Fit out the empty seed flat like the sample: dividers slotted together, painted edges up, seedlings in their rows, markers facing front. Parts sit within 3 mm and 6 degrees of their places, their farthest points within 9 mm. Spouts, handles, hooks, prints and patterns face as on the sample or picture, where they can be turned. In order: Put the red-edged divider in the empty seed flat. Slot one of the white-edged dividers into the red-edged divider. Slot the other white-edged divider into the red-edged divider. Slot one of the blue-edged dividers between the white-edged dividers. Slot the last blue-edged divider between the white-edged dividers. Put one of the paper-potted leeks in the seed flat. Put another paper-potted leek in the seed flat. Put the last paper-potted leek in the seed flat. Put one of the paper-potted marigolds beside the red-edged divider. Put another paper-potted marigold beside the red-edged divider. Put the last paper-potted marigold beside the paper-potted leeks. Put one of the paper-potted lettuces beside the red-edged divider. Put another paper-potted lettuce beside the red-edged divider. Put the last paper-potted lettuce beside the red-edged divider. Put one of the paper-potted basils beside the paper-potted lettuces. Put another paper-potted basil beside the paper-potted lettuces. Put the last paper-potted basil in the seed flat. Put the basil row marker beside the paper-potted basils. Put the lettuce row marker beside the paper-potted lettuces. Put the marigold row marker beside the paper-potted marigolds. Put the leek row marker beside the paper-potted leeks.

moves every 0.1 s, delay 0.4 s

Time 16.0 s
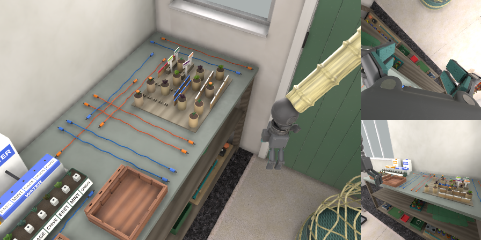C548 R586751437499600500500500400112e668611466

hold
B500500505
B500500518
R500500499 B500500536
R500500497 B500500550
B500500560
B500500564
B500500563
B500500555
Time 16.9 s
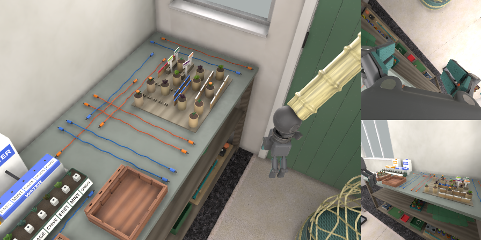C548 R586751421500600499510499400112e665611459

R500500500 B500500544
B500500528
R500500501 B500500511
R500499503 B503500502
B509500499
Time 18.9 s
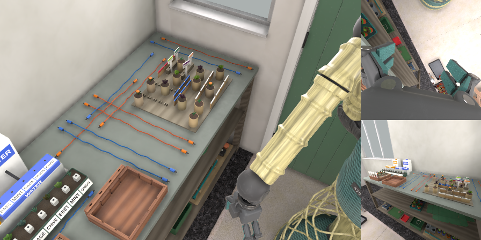C548 R545751367499600499533500406112e613611422

B572500500
B572500500
B572500500
B571500501
B570500501
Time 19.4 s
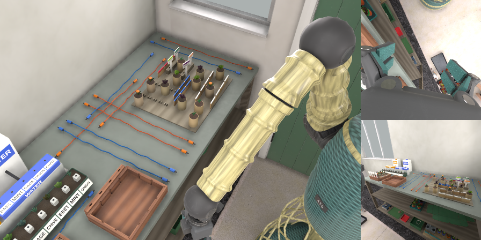C548 R509751354500600499533500406112e577611409

B570500500
B568500500
B566500500
B564500500
B560500500
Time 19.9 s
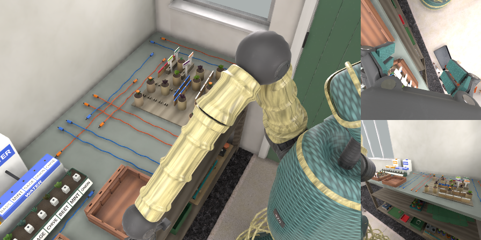C548 R472751341500600499533500406112e540611396

B557500500
B553500500
B550500500
B545500500
B541500500
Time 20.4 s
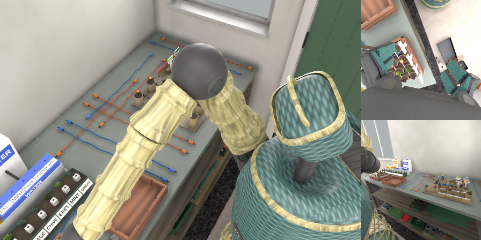C548 R442751330500600500533500406112e513611386

B537500500
B531500500
B526500500
B520500500
B514500500
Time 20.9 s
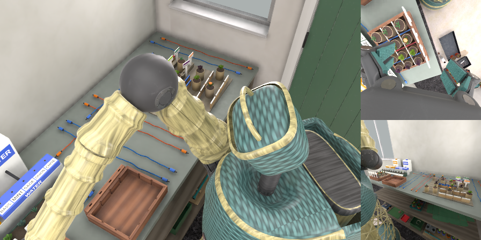C548 R417751321500600499533500406112e485611376

B508500500
hold
B501500495
B500500486
B500500475
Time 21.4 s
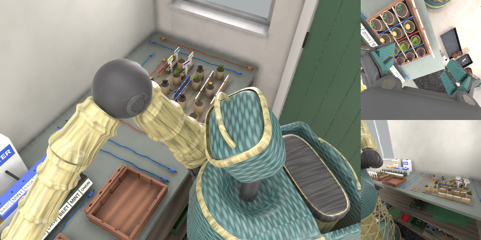C548 R407751318500600500533500406112e475611373

R500500502 B500500466
B500500458
R500500501 B499500449
B499500442
B500500436
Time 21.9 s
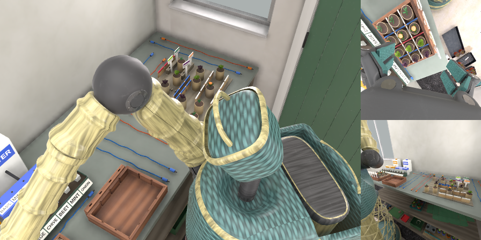C548 R404751328500600500526500404112e476611378

B500500431
R500500500 B500500426
R501499501 B500500423
B500500421
B500500420
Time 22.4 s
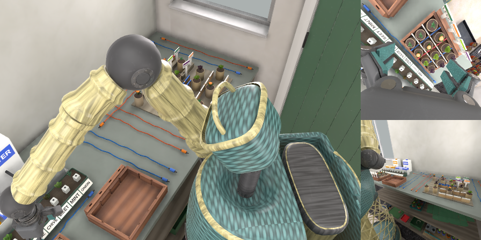C548 R399751365500600500504500400112e480611397

B500500420
B500500421
B500500424
B500500429
B500500435
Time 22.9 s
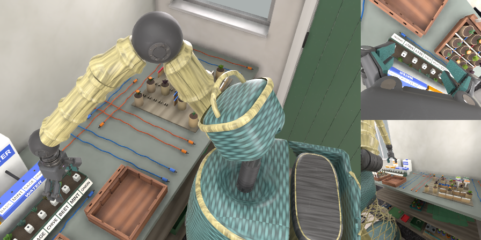C548 R406751413499600500474499403112e493611419

B500500440
R500500499 B500500447
R499500499 B500500455
B500500463
B500500472
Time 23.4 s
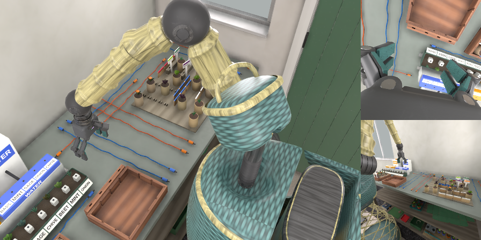C548 R424751451499600500449499414112e509611435

R500500499 B500500482
R499500499 B500500491
R499500498
R499500499
hold
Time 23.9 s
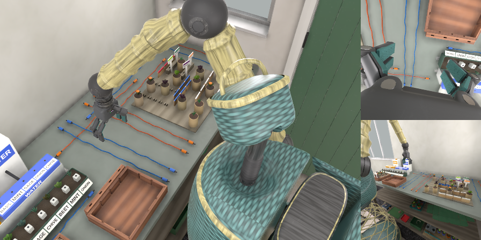C548 R436751468499600500439499421112e518611440

hold
R501500504500500500460
R502500509500500500460
R505500517500499500460
R507500526500497500460
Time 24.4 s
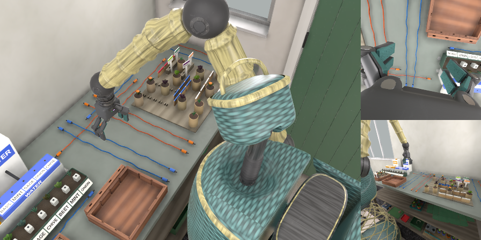C548 R436751468499600500438500421112e518611440

R509500535499494500460
R511500543498491500464
R513500548498487499500
R515500551498483499500
R514500552498482500500
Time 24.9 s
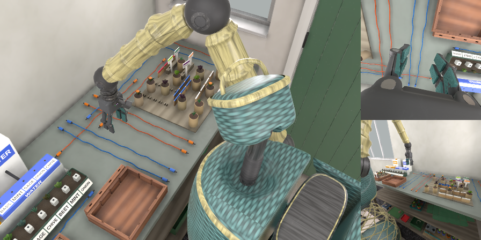C548 R438751480499600499442499418048e521611450

R514500552498482500500
R514501551498482499500
R513500552498482499500
R513500552498482500500
R514500552498482500500
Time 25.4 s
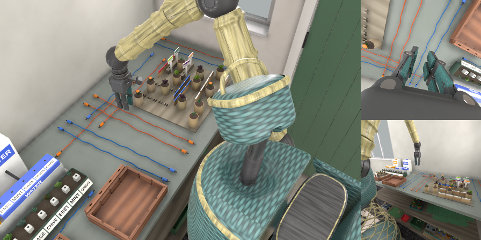C548 R446751508501600495470495405024e531617477

R514500552498482499500
R513500552499482499500
R513501551499482500500
R514500551498482500500
R515499552498482499500
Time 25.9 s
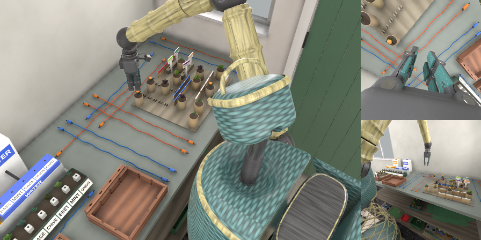C548 R453751538505599491504491401024e541628500

R514500552498482499500e509527528
R513500552498482499500e508529527
R513500551498482500500
R513500551498482500500
R513500552499482499500
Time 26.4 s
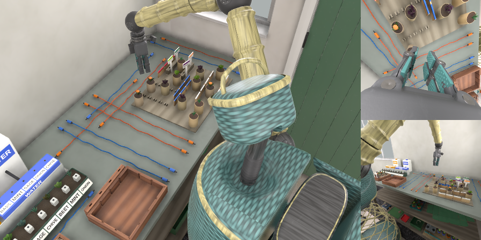C548 R460751567509599489538486409024e547642517

R513501551499482499500
R513501551498482500500
R513501552498482500500
R513504551499482499500
R511508547499485499500
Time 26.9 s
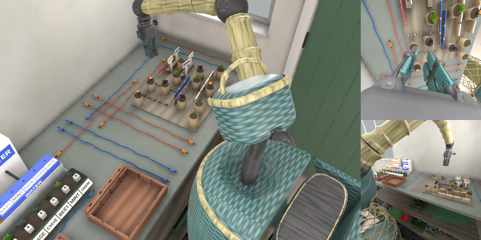C548 R467751596514598489567482428024e547658529

R510512542499489500500
R507517532500493500500
R504519520501496500500
R501515509
R499508502
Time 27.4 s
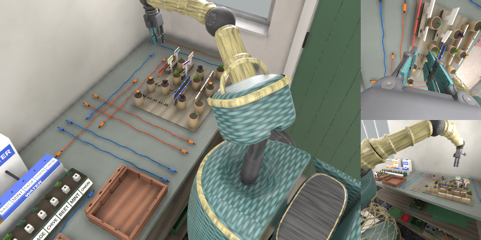C548 R474754624518598489585479451024e538680537

R499504500
hold
hold
hold
hold
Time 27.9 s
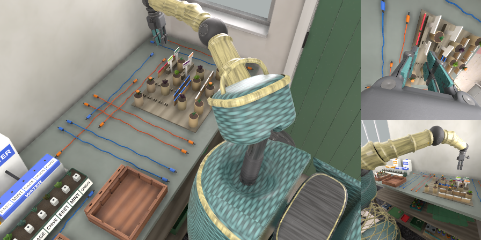C548 R476762630518598490586479454024e534689538

hold
hold
R500499498
hold
hold
hold
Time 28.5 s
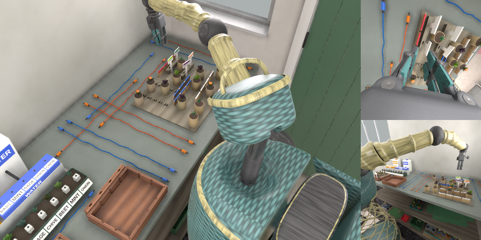C548 R475762630518598490586479454024e534689538

hold
R500502500500500500496
R501506501
R501513503
R502519505
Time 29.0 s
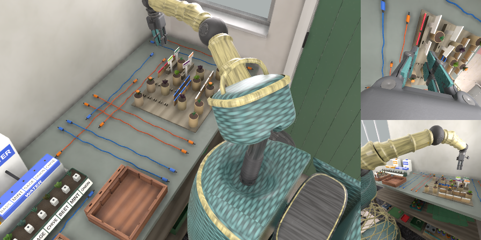C548 R476762630518598490586479454024e534688538

R503528506
R504534505
R506540504500501500500
R507543503
R507542500500501500500
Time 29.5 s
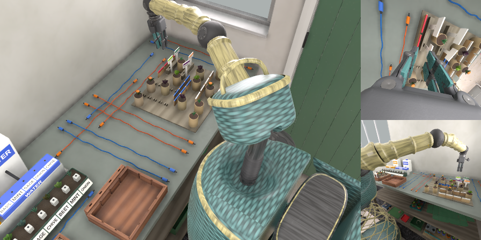C548 R476771632518598490586479454020e533695540

R506536498
R505529496e506512505
R504522496501500500500
R503514498
R501507498
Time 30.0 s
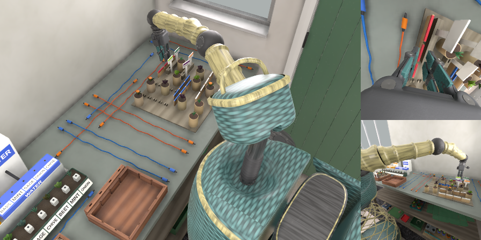C548 R480794633518598489585479453020e533706542

R500503498
hold
R500503499
hold
hold
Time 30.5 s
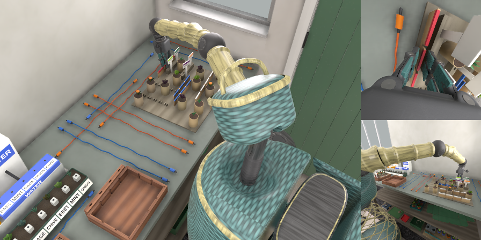C548 R481800633518598490585479452020e534709543

R500502499500500500480
R500501499
hold
hold
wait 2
R499496500
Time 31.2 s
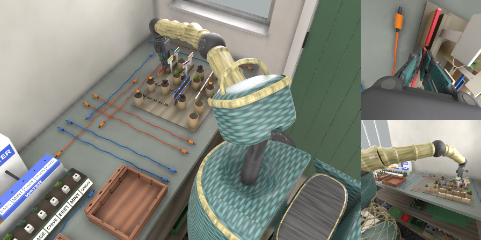C548 R481800632518598490585479452004e534709543

R499491500
R500481500
R500471499
R500460499
R500453499
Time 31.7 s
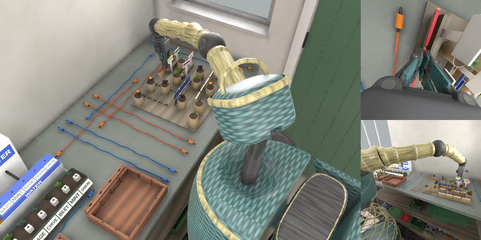C548 R481799633518598490585479452004e535708543

R499447498
R498446495
R497451484500498500500
R496460474500496500500
R498476480
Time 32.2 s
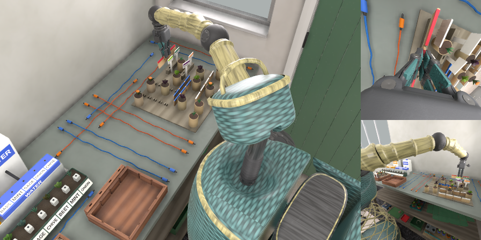C548 R481777632518598490586480452004e537695541

R499492492
R499502500
R499502501499500500500
hold
R499497494e505498501
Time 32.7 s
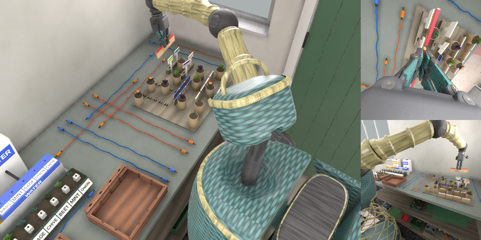C548 R480760624518598491587480455004e543679538

R496497476500496500500
R493498457500492501500
R491496445500490502500
R491496443499489502500
R491498444498489502500
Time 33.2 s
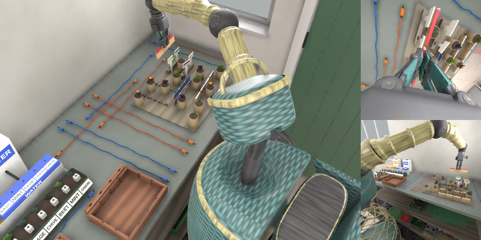C548 R480761623518598490587479456004e544679538

R491500447498489502500e519479491
R491499446499488502500e517482492
R491498444499488502500
R491498445499489502500
R490499445498488502500
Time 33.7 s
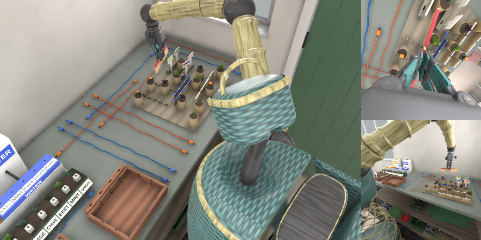C548 R475760591517598494596482477004e558658531

R490500446498488501500
R490500445499489501500
R490499445499489502500e503489492
R491498445499488502500e503491493
R492499446498488502500
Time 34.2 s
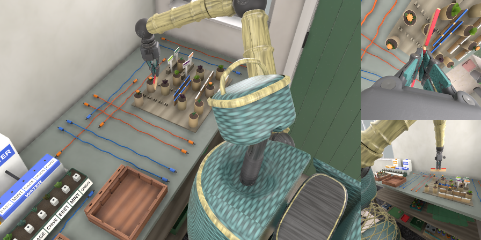C548 R471760561515599497599485499004e563648526

R491500446498489502500
R490500445499489502500
R490499445499488502500
R490499445499488502500
R491500446499489502500e488493492
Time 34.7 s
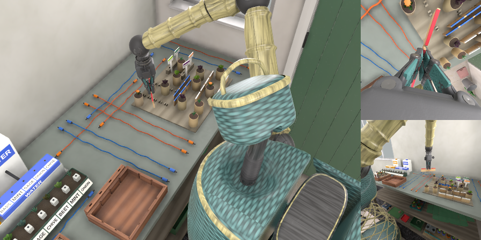C548 R467760530512599498597489521004e563641520

R490500447498489501500
R490500446498488501500
R490500445499488502500
R490499445499488503500
R490499446499488502500
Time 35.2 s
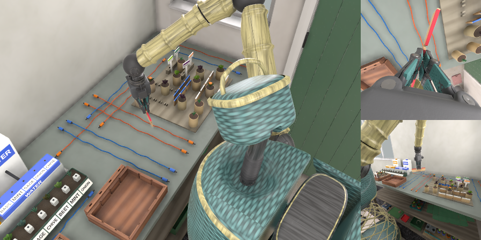C548 R463760500509600500590492542004e556636514

R491500446499489502500e478496487
R490500446498489502500e477497487
R490499446498488502500e475496484
R490499445499488502500e473495482
R490500446499489502500e472496480
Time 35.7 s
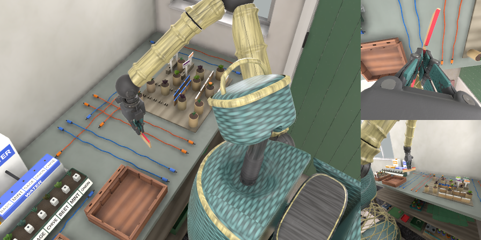C548 R458760470505600501578495562004e544631505

R490502446498489502500
R490505446498488502500
R490511447499489502500
R490518451499491501500
R491527459499492501500
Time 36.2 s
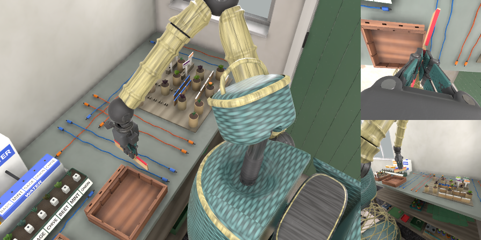C548 R454760440502600501563498578004e530627493

R493534469499494501500
R496534481499497501500
R498529491499499501500
R499520497
R499511499
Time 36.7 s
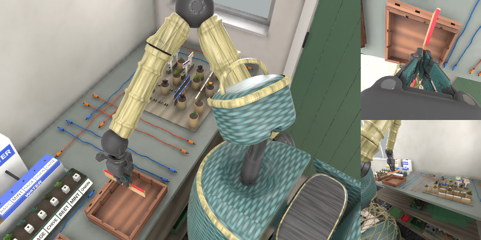C548 R450773416500600501549499587004e509630477

R499505500
R500503500
hold
hold
hold
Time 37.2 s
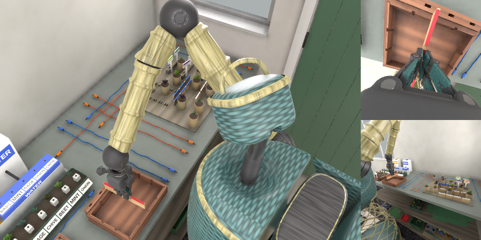C548 R450782414499600500548501588004e501633472

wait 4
R498498498
R496495494500501500500
R493491488499504500500
R490486483497507501500
R487480477496510502500e503497498
R483476473495513502500e503495495
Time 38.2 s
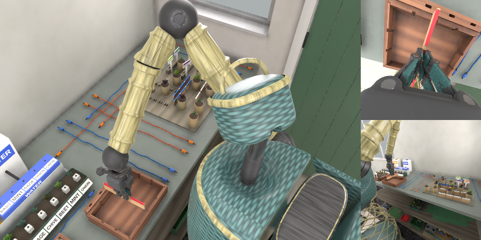C548 R449782413499600500549501587004e501633472

R482475470494514502500
R482476470494514502500
R485479475495512502500
R489484481496508502500
R493489488498504501500
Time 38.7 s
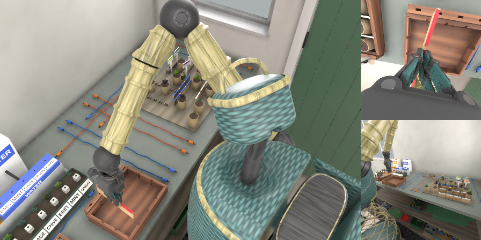C548 R442771399496600492565508575004e502630468

R496494493499502500500
R498497496
R499499498
hold
hold
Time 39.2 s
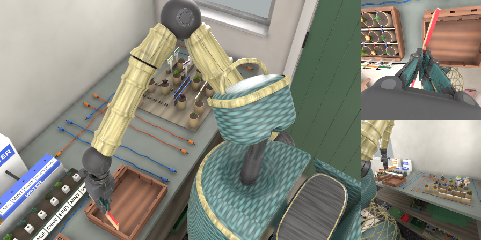C548 R436763390492599488575514565004e503628464

hold
R502501503
R504503507501499500500
R507506513501497500500
R511509518502495499500
R516513524503492498500
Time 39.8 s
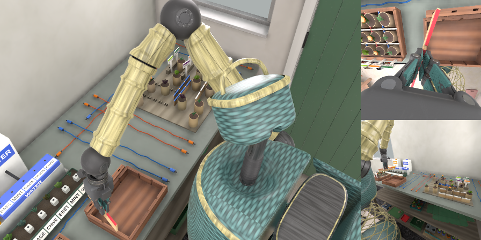C548 R436763390493599487575514565004e503628464

R519516530505490498500
R521522533506488498500
R521526534506487498500
R518529529505487498500
R513530522505489498500
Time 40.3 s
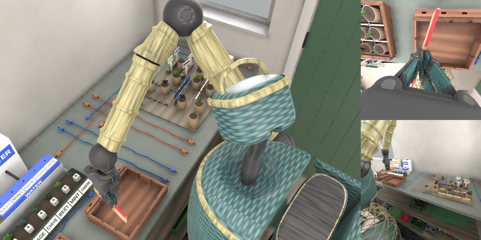C548 R443769402496600492567509574004e505629470

R508529513504493499500
R504523505502497499500
R502516501
R500510501
R500504500
